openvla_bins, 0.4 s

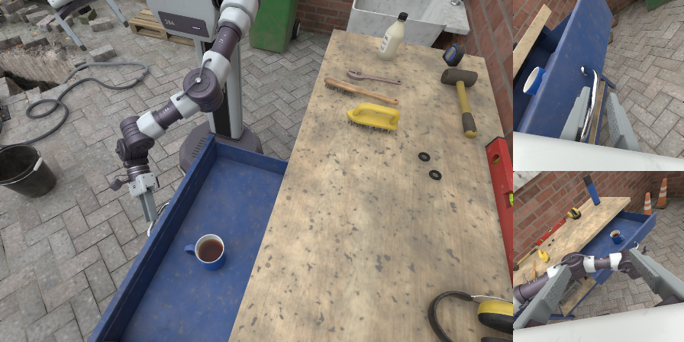R -369 -332 624, 60 80 3, -78 59 -18, 104. L -313 151 784, 27 96 -3, -67 21 71, 29. Camera 1537, 2 -56 -83

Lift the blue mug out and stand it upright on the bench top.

131 126 129 128 127 127 255 129 101 112 131 122 137 212
